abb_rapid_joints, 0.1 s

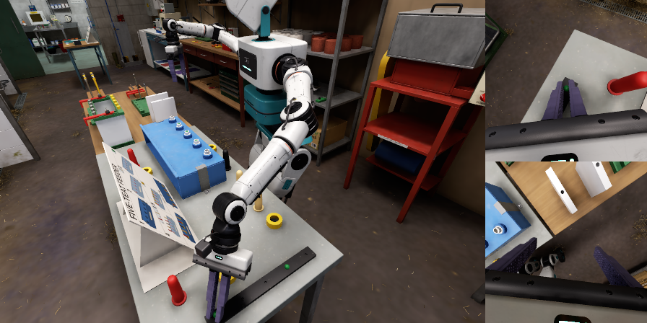R joints 138 75 -122 100 -76 102 53, 401 -439 275, 0 0 -100, -50 -87 0, 128. L joints 78 65 -106 43 -92 41 36, 528 744 29, 33 38 -86, 75 -66 0, 13. Torso joints 361. Base. Camera 529 1015 643, -26 -78 -57, -94 34 -4
T_ROB_R: MoveAbsJ [137.6,74.8,-121.7,99.8,-76.3,102.3,52.9], vmax, fine, tool0;
T_ROB_R: g_MoveTo 128.0;
T_ROB_L: MoveAbsJ [77.6,64.6,-106.2,43.0,-91.5,41.3,35.6], vmax, fine, tool0;
T_ROB_L: g_MoveTo 12.6;
Set_torso [361.1];
Set_base [0.0,0.0,0.0];

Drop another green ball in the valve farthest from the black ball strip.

T_ROB_L: MoveAbsJ [84.7,68.9,-106.5,50.8,-97.2,47.2,39.2], vmax, fine, tool0;
T_ROB_L: g_MoveTo 8.8;
